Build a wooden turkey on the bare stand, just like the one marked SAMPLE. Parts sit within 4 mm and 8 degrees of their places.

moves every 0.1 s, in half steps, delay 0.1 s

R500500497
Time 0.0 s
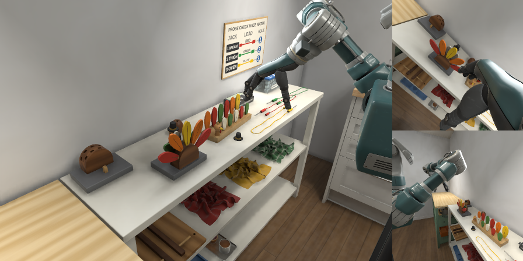C529 R548574429500600500415500552096t515488623i521606624m504606625r487607622l472604602e598525494

E508502
E530508
E561517
E595527
E625536
E645541
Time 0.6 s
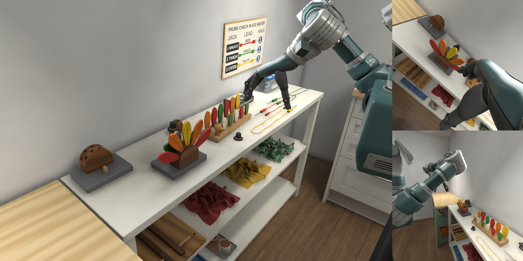C529 R548574429500600500415501552096t515488623i521606624m504606625r487607622l472604602e598525494

E654544
E651543
E637539
E612532
E578522
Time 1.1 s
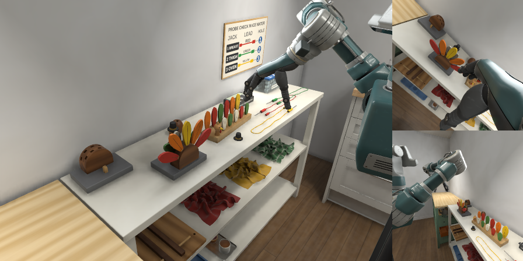C529 R548574429500600500415501552096t515488623i521606624m504606625r487607622l472604602e598525494

hold
hold
hold
hold
hold
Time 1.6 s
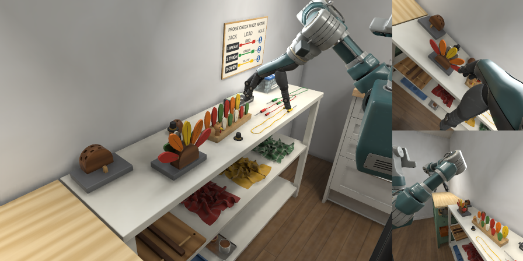C529 R548574429500600500415501552096t515488623i521606624m504606625r487607622l472604602e598525494

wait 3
Ri501500500r500494501l500499500
Ri502500500m501500500r500467498l502482507
Rm502500500r502438474l505451500
Rm502500500r502445453l507438474
Ri501500500r503470452l505457455
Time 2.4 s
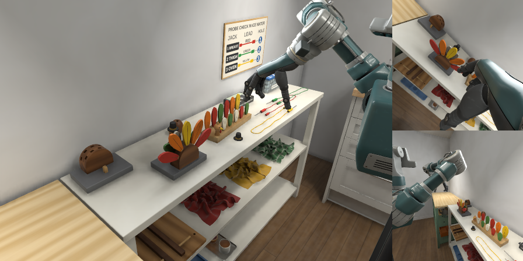C529 R548574429500600500415501552096t515488623i523605624m505606625r487555608l474568608e598525494

Rl503485459
Rl500499480
Rl501500494
R502496497r500500498
R502484497l500501499e500484500
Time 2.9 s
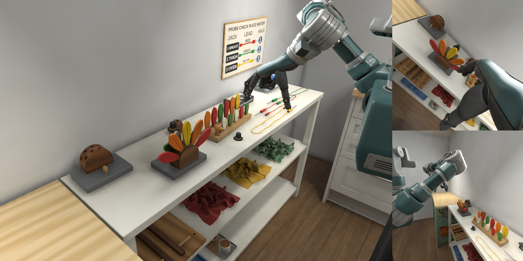C529 R548574429500600500415501552096t515488623i524605624m506606625r490539569l479538561e598525494

R502466497r500500498e500466500
R501452498e500456500
R501448498r500500498e500456500
R501450498r500501499e500456500
R501458496r500501499e499458502
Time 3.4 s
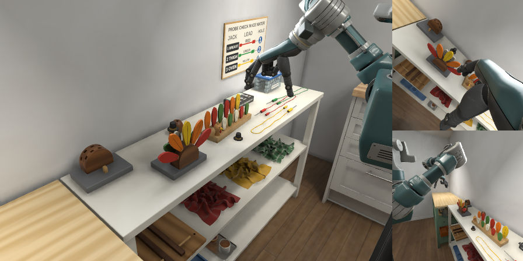C529 R548562429500600500415501553096t515488623i524605624m506606625r490540567l478539560e599514494

R501474496e497466501
hold
R501500498
hold
hold
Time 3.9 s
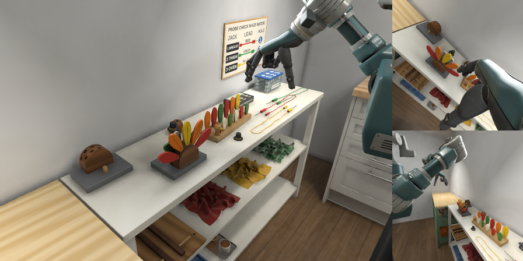C529 R548560429500600500415501552096t515488623i524605624m506606625r490540566l478539560e598510494

hold
B501501501
B504506505
B509514512
B515523520
B521530527
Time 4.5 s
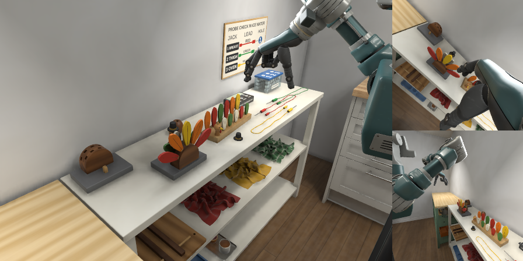C529 R546559427500600499414500551096t515488623i524605624m506606625r490540566l478539560e595510492

B525537532
B529544537
B532549542
B534554547
B536557550
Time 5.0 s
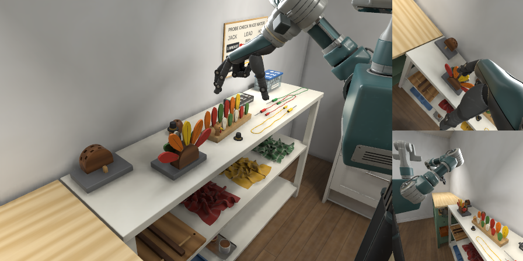C529 R523559404500600499409501541096t515488623i524605624m506606625r490540566l478539560e564510475

B538560552
B539561553
B539562553
B538561552
B537559551
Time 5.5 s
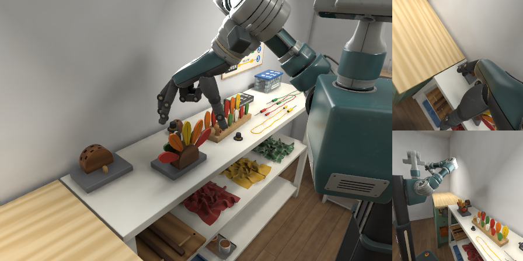C529 R494559364501600500403501523096t515488623i524605624m506606625r490540566l478539560e522510442

B535556548
B533551545
B530546540
B527540536
B523534530
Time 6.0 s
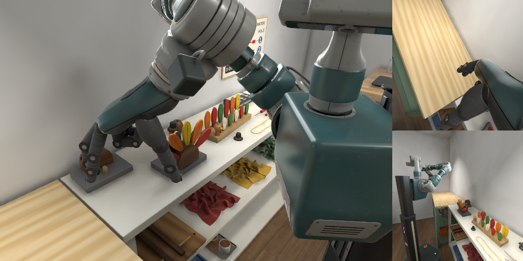C529 R474559321501600500400501505096t515488623i524605624m506606625r490540566l478539560e485510400

B518527524
B513519516
B507511509
hold
hold
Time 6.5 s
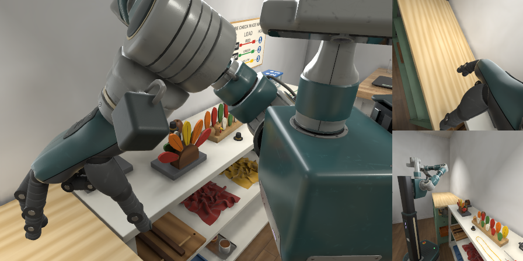C529 R469559304501600500400501498096t515488623i524605624m506606625r490540566l478539560e477510387

hold
hold
hold
hold
hold
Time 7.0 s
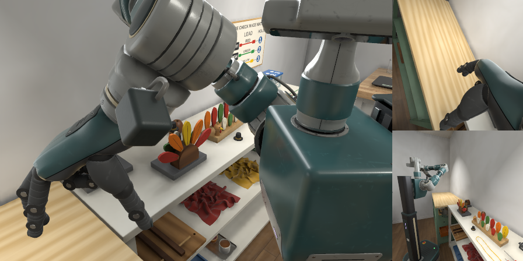C529 R469559305501600500400501498096t515488623i524605624m506606625r490540566l478539560e477510387

hold
hold
E492498
E475495
E450490
E423485
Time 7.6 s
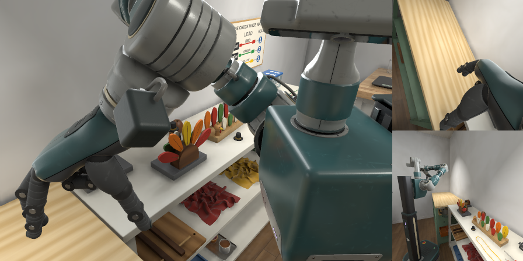C529 R469559305501600500400501498096t515488623i524605624m506606625r490540566l478539560e477510387

E396479
E372474
E352470
E335467
E324465
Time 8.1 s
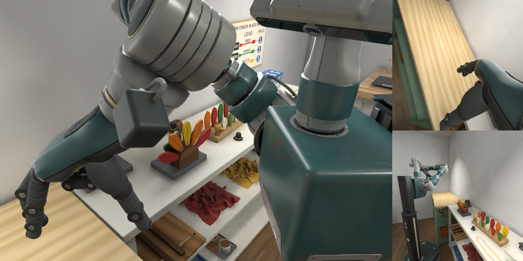C529 R469559305501600500400501498096t515488623i524605624m506606625r490540566l478539560e477510387

E317464
E317463
R502500498 E321464
E331466
E345469
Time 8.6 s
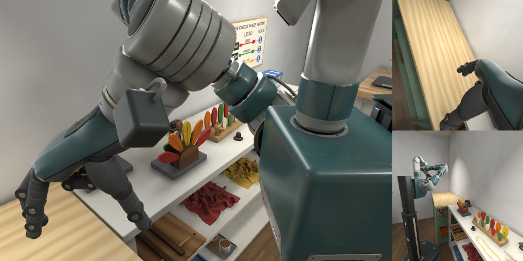C529 R469559305501600500400501498096t515488623i524605624m506606625r490540566l478539560e477510387

E364473
E386477
E413482
E441488
hold
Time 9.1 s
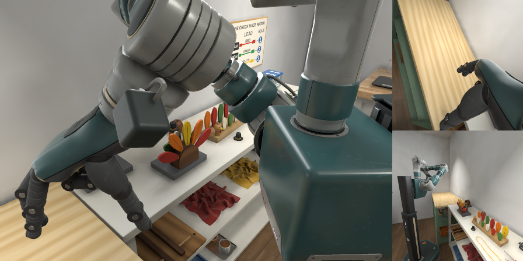C529 R469559305501600500400501498096t515488623i524605624m506606625r490540566l478539560e477510387

hold
hold
hold
hold
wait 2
R508502512t500505501i500492501m500495500
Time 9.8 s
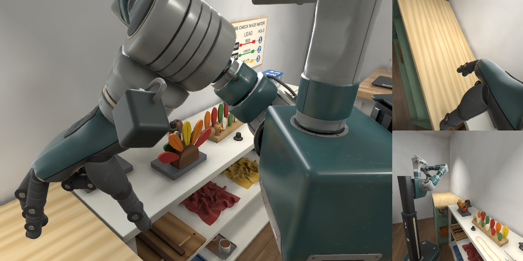C529 R469559305501600500400501498096t515488623i524605624m506606625r490540566l478539560e477510387

R512504523t500510501i500486501m500489500
R509502519t500511501i500486500m500488500
Rt500513500i500489500m500488500
Rt500512500i500488500m500488500
R502500496t500512500i500487500m500488500
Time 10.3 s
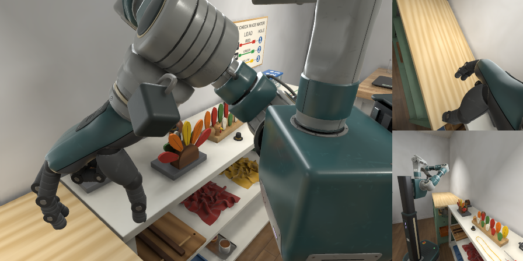C529 R470560308501600500400501498072t515503624i524588625m506591625r490540566l478539560e477510390

Rt500513500i500488500m500488500
Rt500512500i500488500m500488500
R505500498t500510500i500489500m500488500
Rt500509500i500495500m500489500
Rt500508500i500497500m500495500
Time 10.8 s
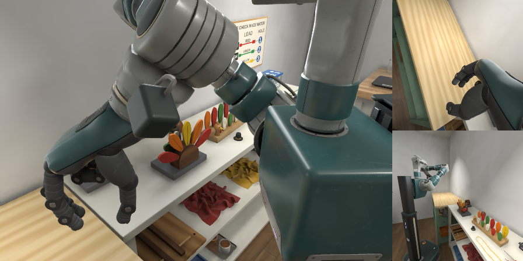C529 R470560308501600500400501498035t515520624i524568625m506572625r490540566l478539560e477510390

Rt500503500m500496500
Rt500503500
Rt500506499i500496499m500495499r500500499l501500499
Rt500502500i500498500m500499500l501500500
R505500498498500499500i500501500
R507504494497500497500i500502500
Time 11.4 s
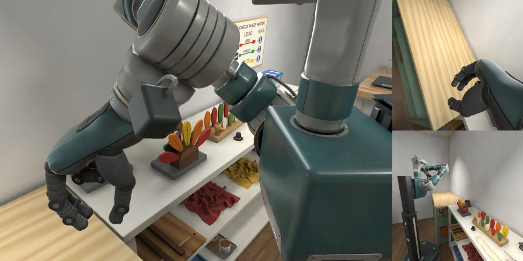C529 R470560308501600500400501498021t515528624i524565625m506565625r490540566l479539559e477510390

R510508493494500493500i500501500
R513512491492500490500
R516514490489500486500
R521516488486500483500e488518512
R524518487485500480500e487520514
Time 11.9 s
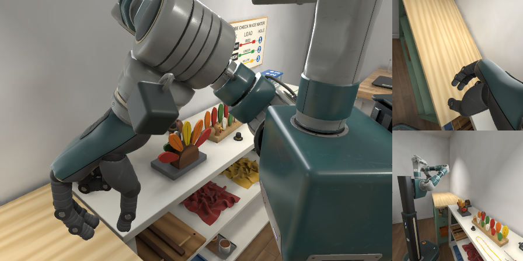C529 R473563306509599492400509498023t515527624i524566625m506566625r490540566l479539560e474514392

R529520485483500475500e484526515
R532520482480500471500e480532515
R537518482477502468500e479536517
R542516480476504465500e478540519
R545512479474506460500e479544521
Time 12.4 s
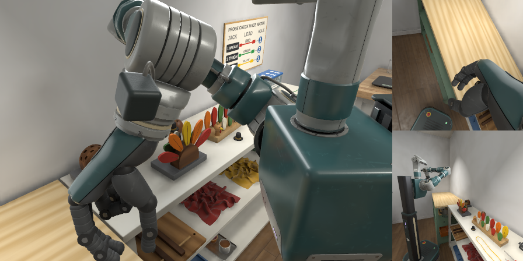C529 R481567302530593477405530496024t515527624i524566625m506566625r490540566l479539560e471520395

R547508479473508457500e479550523
R550502481473508453500e479554528
R552496482470510449500e480560526
R552488482470512445500e481562533
R551480484470514440500e483566532
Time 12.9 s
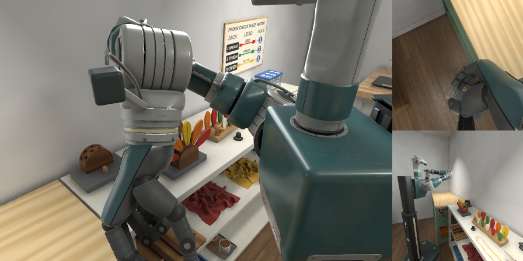C529 R494567297559566454423563491024t515527624i524566625m506566625r490540566l479539560e466532401

R546472486472516435500e485572533
R540464490472518430500e489578534
R533456495474520427500e493580534
R524450500474522422500e498586539
R512444503476522417500e502588538
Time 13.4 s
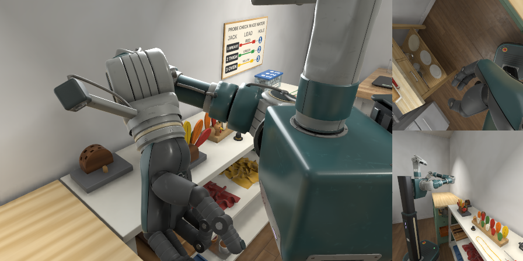C529 R506555293572505431473594478024t515527624i524566625m506566625r490540566l479539560e462554410

R497442507478522413500e509586539
R483440512480522409500e514588542
R469442521479522405500
R452444529478522402500
R435448536477522402500
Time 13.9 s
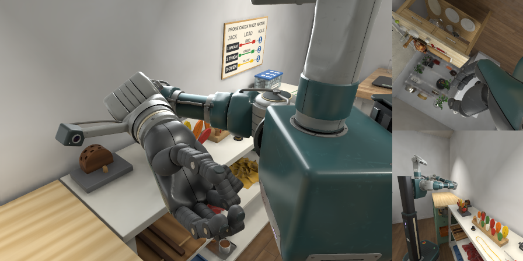C529 R500538297534444424541581458024t515527624i524566625m506566625r490540566l479539560e467575420

R418454544475524405500e542582543
R410462549473526420500e544566544
R411470552475528438500e542554534
R414476549478530457500e536544527
R422480546482532472500e530532525
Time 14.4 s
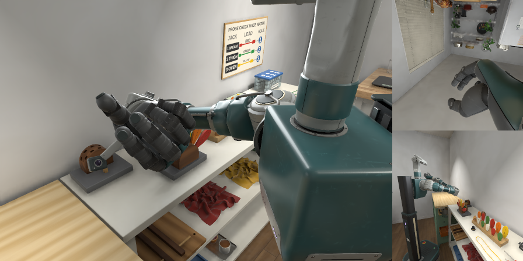C529 R476527310470427439569527433024t515527624i524566625m506566625r490540566l479539560e476590430

R427484544489534482500
R435488543492534488500e524520520
R439492543497532492500e522518514
R442498540504532495500e521514516
R448502538510530498500e520508518
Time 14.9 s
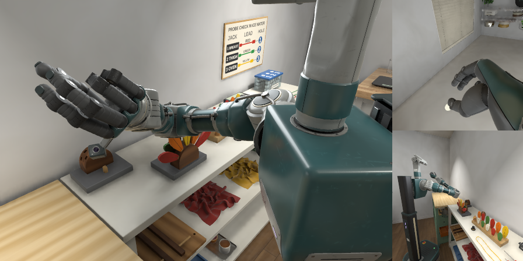C529 R456524323445429457549514414024t515527624i524566625m506566625r490540566l479539560e482594435

R454508534514528498500e520506520
R459518532517524497500e521504521
R462528531522520495500e525502522
R463538529527516493500e527496528
R466548526532512488500e529488533
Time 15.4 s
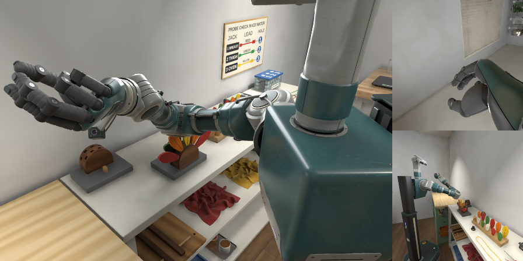C529 R443529332434437459531527409024t515527624i524566625m506566625r490540566l479539560e488595441

R470558528533508480500e532480536
R473568531534502474500e536472541
R476580538535498467500e543466546
R482586545533498460500e547460547
R490586555531498455500e551454547
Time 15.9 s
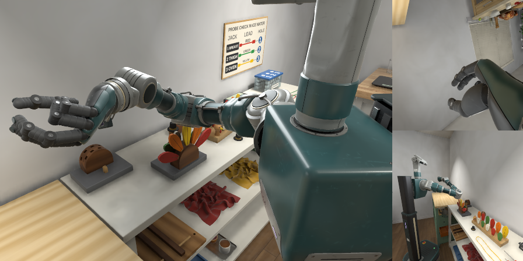C529 R435548342422467447536546419024t515527624i524566625m506566625r490540566l479539560e497587451

R499582565528496449500e557450548
R510574575522494446500e562450543
R520562582516496446500e571450543
R530548588510496445500e575450538
R537530598504496447500e581448535
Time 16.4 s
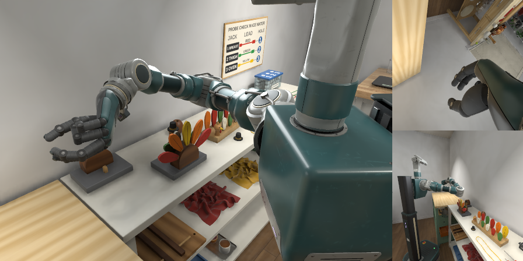C529 R437569361420515442559539429024t515527624i524566625m506566625r490540566l479539560e514574462

R539510612500496452500e587450531
R541490637497498459500e596450526
R542472668494498471500e604452517
R548462691496500485500e602458511
R555460698e595472504
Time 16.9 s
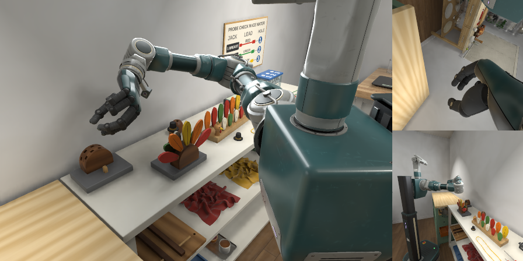C529 R448569397431539439570514430024t515527624i524566625m506566625r490540566l479539560e539562468

R569464701501504503500e587486498
R586474703504510502500e587496493
R605490708504526491500e586502489
R621514708501550470500e585510486
R617534687495572447500e582512480
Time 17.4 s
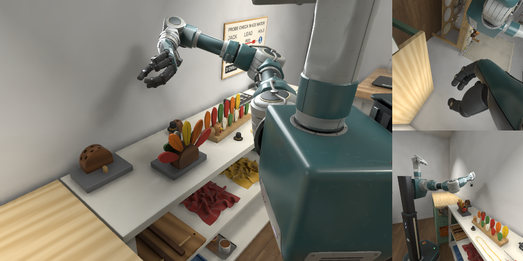C529 R466563445427540445564513425024t515527624i524566625m506566625r490540566l479539560e558560466

R593544648491580437500e564508481
R569544610489580438500e547506484
R552538589486578443500e534502487
R548536579482576448500e530504487
R547530572481574454500e524502491
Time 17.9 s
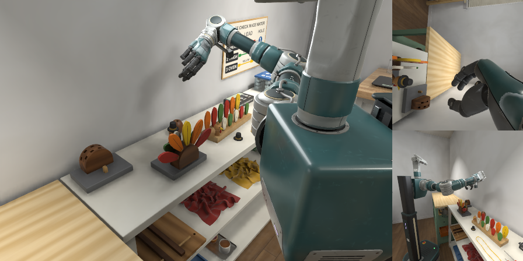C529 R490574484432573488504487401024t515527624i524566625m506566625r490540566l479539560e574562461

R545528565481570459500e523506488
R546524558482568463500e519500493
R546522554479568469500e519502493
R545518551479566473500e520500489
R544518548480564476500e518502490
